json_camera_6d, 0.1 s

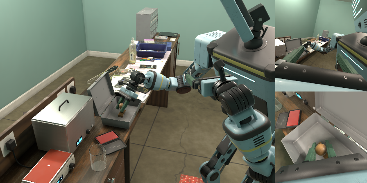R -102 99 1438, -49 87 -1, -66 -36 66, 30. L 237 -56 875, -17 -38 91, 98 -13 13, 110. Camera 816, 0 -88 -47
{"right": {"position": [-0.102, 0.099, 1.438], "rotation": [-0.568, -0.328, -0.755, -0.664, -0.360, 0.655], "gripper": 0.030}, "left": {"position": [0.237, -0.056, 0.875], "rotation": [-0.065, -0.916, -0.396, 0.983, -0.127, 0.135], "gripper": 0.110}}

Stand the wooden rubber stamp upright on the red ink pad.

{"right": {"position": [-0.102, 0.088, 1.431], "rotation": [-0.577, -0.332, -0.746, -0.651, -0.366, 0.666], "gripper": 0.000}, "left": {"position": [0.237, -0.056, 0.875], "rotation": [-0.065, -0.916, -0.396, 0.983, -0.127, 0.135], "gripper": 0.110}}
